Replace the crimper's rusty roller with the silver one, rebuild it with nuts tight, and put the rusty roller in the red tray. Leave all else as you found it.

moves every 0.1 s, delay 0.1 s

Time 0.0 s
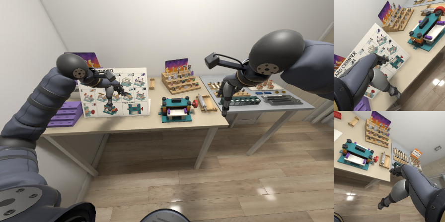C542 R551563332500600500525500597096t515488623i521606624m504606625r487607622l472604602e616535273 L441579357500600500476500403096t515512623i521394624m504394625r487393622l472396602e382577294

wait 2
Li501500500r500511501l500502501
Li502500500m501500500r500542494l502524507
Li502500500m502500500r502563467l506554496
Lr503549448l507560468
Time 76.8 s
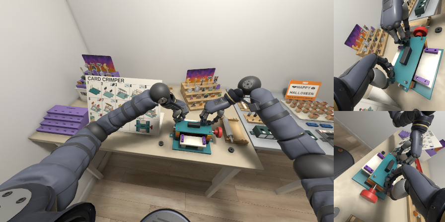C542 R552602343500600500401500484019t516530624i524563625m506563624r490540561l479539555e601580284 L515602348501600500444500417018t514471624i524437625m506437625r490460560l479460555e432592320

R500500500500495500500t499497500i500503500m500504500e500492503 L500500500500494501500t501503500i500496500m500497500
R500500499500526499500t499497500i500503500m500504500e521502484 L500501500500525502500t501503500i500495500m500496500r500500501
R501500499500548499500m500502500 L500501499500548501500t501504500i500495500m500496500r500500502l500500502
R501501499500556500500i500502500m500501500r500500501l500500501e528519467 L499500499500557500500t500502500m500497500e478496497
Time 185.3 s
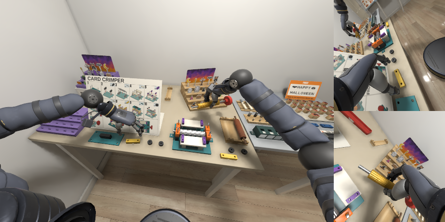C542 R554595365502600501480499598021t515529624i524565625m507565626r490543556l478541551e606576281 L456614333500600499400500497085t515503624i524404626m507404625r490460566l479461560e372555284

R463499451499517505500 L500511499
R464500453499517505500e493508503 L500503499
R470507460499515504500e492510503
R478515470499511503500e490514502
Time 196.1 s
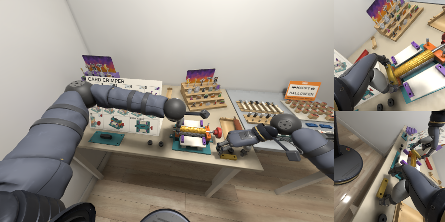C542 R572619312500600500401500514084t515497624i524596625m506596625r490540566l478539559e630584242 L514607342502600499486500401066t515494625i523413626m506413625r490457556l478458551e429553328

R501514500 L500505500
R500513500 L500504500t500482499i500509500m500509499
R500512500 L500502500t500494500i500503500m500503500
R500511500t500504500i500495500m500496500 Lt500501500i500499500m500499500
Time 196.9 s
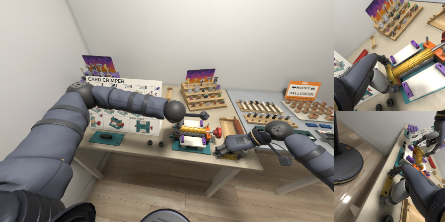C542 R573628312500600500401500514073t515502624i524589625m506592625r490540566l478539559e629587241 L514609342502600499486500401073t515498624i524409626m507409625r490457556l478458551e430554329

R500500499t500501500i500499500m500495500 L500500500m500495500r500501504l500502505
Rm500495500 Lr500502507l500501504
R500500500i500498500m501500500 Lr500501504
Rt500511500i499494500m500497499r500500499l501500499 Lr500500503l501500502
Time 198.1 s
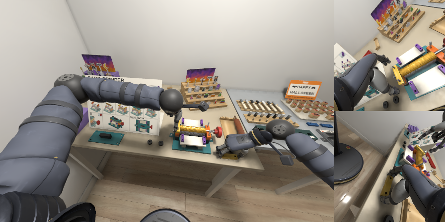C542 R573626312500600500401500514067t515505624i524586625m506587625r491540559l479540554e629586241 L508596342502600500486500401079t515500625i524406626m507406625r490460566l479461559e419545325

R498479500 L441499498t500489500i500511500m500512500
R499470500 L440500497t500489500i500511500m500512500e441503466
R500463499r499501498l500501498e503485506 L442500497500500501500t500490500i500512500m500512500e444502461
R500459500 L442500497t500491500i500507500m500505500
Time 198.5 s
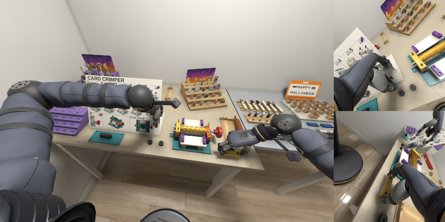C542 R573616312500600500401500514067t515505624i524586625m506587625r491541558l479541552e630582243 L483595341502600500486500401047t515485625i524422626m507423625r490460566l479461560e394547311

R498459502 L442500498t500497500i500506500m500504500
R495462505500503500500r500502499 L441500498t500497500
R491472510500515500500 L440500499t500499500
R489484514499529500500 L441500498500499501500t501491499i500505499m500505499r500500499l500500499
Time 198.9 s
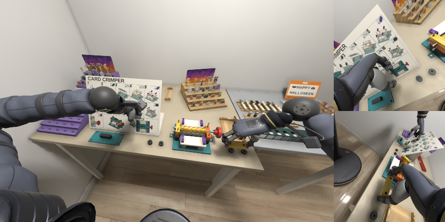C542 R571599314500600501402500519067t515505624i524586625m506587625r490542556l478541551e630578247 L457595340501600500485500401035t515479625i524430626m506429625r490460566l479461560e373552286

R486493517500538500500 L442500497t500498500i500500499m500501500r500499500l500499500
R483497520500542500500 L442500498i500499500l500500501
R480499523500543500500 L444502498r500500501l500500501e489510444
R479500524501542500500 L449507499m500499500e493510454
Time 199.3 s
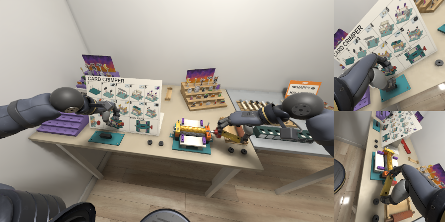C542 R564596322500600499428501569067t515505624i524586625m506587625r490543556l478541551e629577251 L431596339501600500486500401031t515476624i524430625m507430625r490459566l479461560e365556260

R479501524501542500500 L464518500
R480500523500543500500 L479529499
R482500522500540500500 L491534500
R484501519501534500500 L498535500
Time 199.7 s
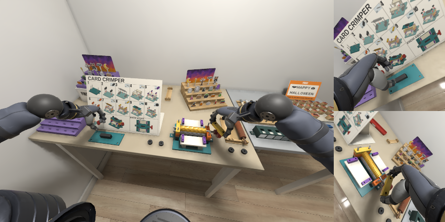C542 R555596332500600499483501599067t515505624i524586625m506587625r490543556l478541551e620578267 L417605338501600500486500401032t515477625i524430625m507430625r490460566l479461560e364557250

R489505513501523499500 L500530500
R494508506500513499500 L500522500
R498506502 L501511499
R500503500500501500500
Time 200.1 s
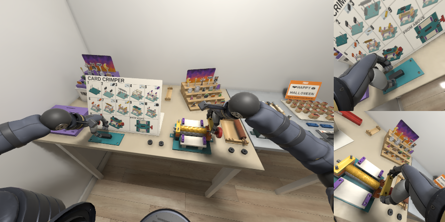C542 R551598337500600500514500599067t515505624i524586625m506587625r490543556l478541551e613579274 L417617338501600500486500401032t515477625i524430625m507430625r490460566l479461560e364556251

hold
L500500500
hold
R500501500
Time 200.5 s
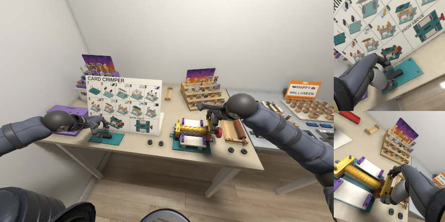C542 R551598337500600500514500599067t515505624i524586625m506587625r490543556l478541551e613579274 L417617338500600500486500401032t515477625i524430625m507430625r490460566l479461560e364556251

R501502500500501500500
R501503500
R500503500
R499503500
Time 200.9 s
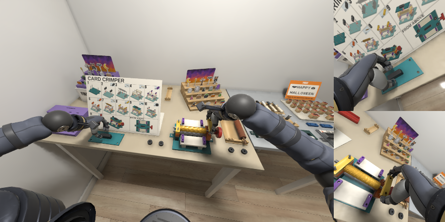C542 R551599337500600500515500599067t515505624i524586625m506587625r490543556l478541551e613580274 L417617338500600500486500401032t515477625i524430625m507430625r490460566l479461560e364556251

R500503500
R500503500
R500503500
hold
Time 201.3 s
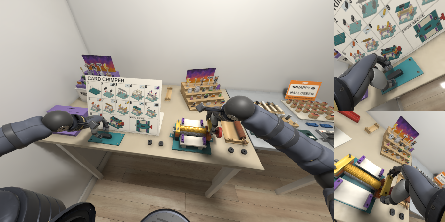C542 R551601337500600500515500599067t515505624i524586625m506587625r490543556l478541551e613581273 L417617338500600500486500401032t515477625i524430625m507430625r490460566l479461560e364556251

hold
hold
R501505499
R501509499
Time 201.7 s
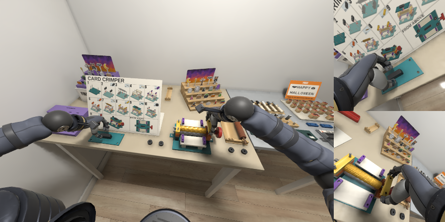C542 R551602337500600500515500599067t515505624i524586625m506587625r490543556l478541551e613581273 L417617338500600500486500401032t515477625i524430625m507430625r490460566l479461560e364556251

R501509500
R501507500
R500508500
R500506500
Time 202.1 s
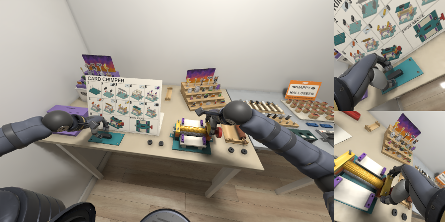C542 R552606337500600500515500599067t515505624i524586625m506587625r490543556l478541551e613583272 L417617338500600500486500401032t515477625i524430625m507430625r490460566l479461560e364556251

hold
hold
hold
R500502500t502529497i499486499m500488498 L500505501
R500504500i499485499m500487498 L501511502500501500500
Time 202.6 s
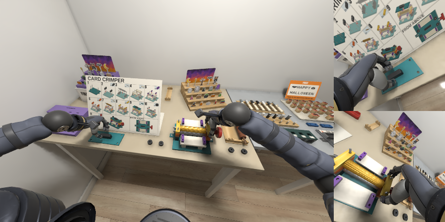C542 R552606337500600500515500599067t515505624i524586625m506587625r490543556l478541551e613584271 L417617338500600500486500401032t515477625i524430625m507430625r490460566l479461560e364556252

R500505500e501499499 L501514502
R500504500t501522499i499489500m500490499 L500513501
R500502500t500508500i500496500m500497500 L500513500
R500501499t500499500i500501500m500501500 L500511500t500495500i500505500m500504500
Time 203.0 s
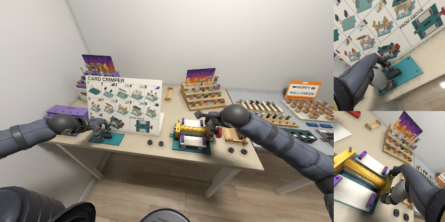C542 R552608337500600500515500599067t515505624i524586625m506587625r490543556l478541551e614584271 L417623339500600500485500401032t515477625i524430625m507430625r490460566l479461560e364556254

Rt500498500i500502500m500502500 L500507500t500494500m500505500
Rt500497500i500503500m500503500 Lt500494500i500506500m500505500
Rt500496500i500504500m500504500 Lt500494500i500506500m500505500
Rt500494500i500508500m500507500r500498504l500500503 Lt500494500i500506500m500505500
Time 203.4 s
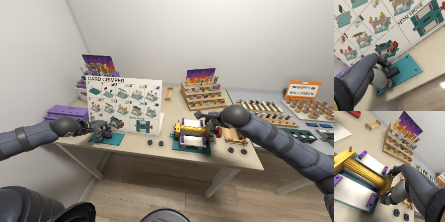C542 R552608337500600500515500599073t515502624i524590625m506590625r490543556l478541551e614584271 L417625339501600500485500401022t515472625i524436626m507435625r490460566l479461560e364556255

Rt500496500r500499504l500499503 Lt500494500i500506500m500505500
Ri500503500r500498507l501498506 L500501500t500493500i500500499m500503500
Rl500499503 Lt500496499i499503499m500501499
Rr500500504l500500503 Lt501487496i499508498m499505498r500500498l500500498
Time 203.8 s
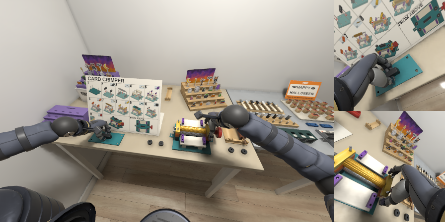C542 R552609337500600500515500599085t515497624i524596625m506596625r490541562l479540556e614584271 L417625339500600500486500401015t515469626i524438626m507438626r490460566l479461560e364556255

Rr500500502l500500502 Lt502479492i498513496m499510495r500500497
R500498501r500500502 Lt503473489i497515494m499513494r500500497l501500497
R500489500l500500501 Lr500500497
R501479499r500500501l500500501 Li497515495r500500497l501499497
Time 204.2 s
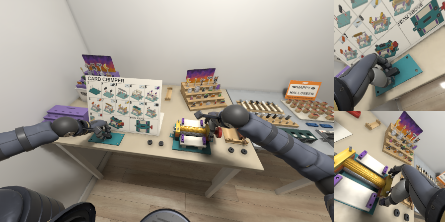C542 R552608337500600500515500599085t515497624i524596625m506596625r490540565l478540558e614583271 L417625339501600500486500401012t515467625i523440626m506440625r490460563l479461557e364556255

R505470498500497500500 Li498515495r500500497
R512468495500491500500t500505500i500495500m500496500l501499501 L500500500r500500497l500500498
R523477490500477500500t500513500i500488500m500488500 L500495500r500500497l500500498e500504496
R532489486499464500500t500512500i500488500m500488500 L500488500
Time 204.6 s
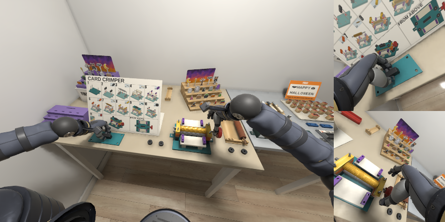C542 R555595335500600500504500600079t515500624i524593625m506594625r490540566l479539559e620577267 L418625339501600500486500401012t515467625i524440626m506440625r491460560l479460554e364556254

R538496483499458500500t500512500i500488500m500488500 L501475500r500499498l500499498
R541499482500457501500t500511500i500488500m500488500 L501465499
R542500482501457501500t500511500i500490500m500489500 L500460500
R541500482500457501500i500495500m500495500 L500457501r499499499l500499499
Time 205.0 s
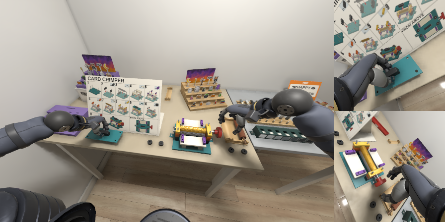C542 R572594328501600500445501583046t515515624i524576625m506577625r490540566l479539559e631574248 L417614339500600500486500401012t515467625i524440626m506440625r491459557l479459552e364556251

R541501483500456500500t500502500i500498500m500497500 L506457501
R540503483500456500500t500499500i500499500 L515460500
R534509485499463500500t501507499i499495499m500495499r500500499l500501499 L533473500r500499499
R525517489499472500500t500502500i500499500m500499500r500500501l500501500 L551487500
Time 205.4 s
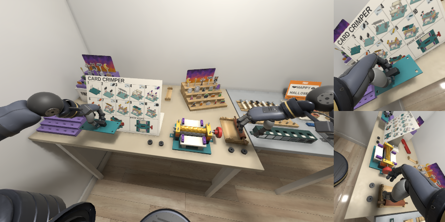C542 R589594320500600501406500534038t515519624i524572625m506572625r490540566l479539559e632574245 L422596339501600500486500401012t514467625i524440626m506439625r490458557l478458551e365556257

R515527494499484500500i500501500m500501500r500500501 L560496501
R507535498499494500500l500500501 L563499501
R502539499e499508497 L563500500e528489568
R500539499e499509493 L563499500e537487567
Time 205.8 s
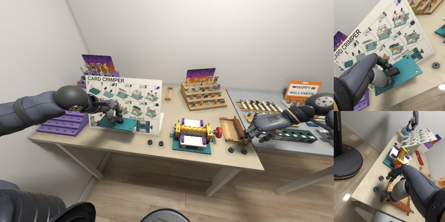C542 R595607318499600500401500514035t515522624i524572625m506572625r490540566l479540560e631578243 L448594339500600500486500401012t514467625i524440626m506439625r490458556l478458551e373552284

R501533499 L563498500e545487565
R500526499 L563500500e551488560
R500514500 L563500500
R500505500 L563499499
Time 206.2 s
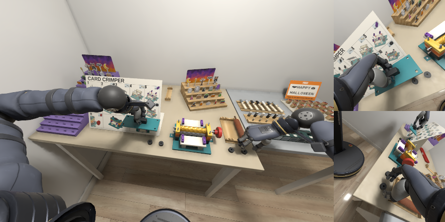C542 R595620318500600499401500514036t515522624i524572625m506572625r490540567l479539560e631581241 L476595339500600500486500401012t514467625i524440626m506439625r490458556l478458551e394547311

L563499499500500500500
L563499500e567495533
L563499499e566495525
L563499499e565496518
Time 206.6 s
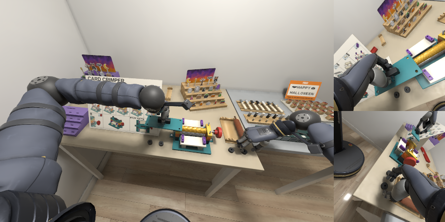C542 R595621318500600500401500514036t515522624i524572625m506572625r490540567l479539560e631582241 L504595339500600499486499401012t515467625i524440626m506439625r490458556l478458551e423545326

L559499499e562496511
L553499499
L539503499
L523507500
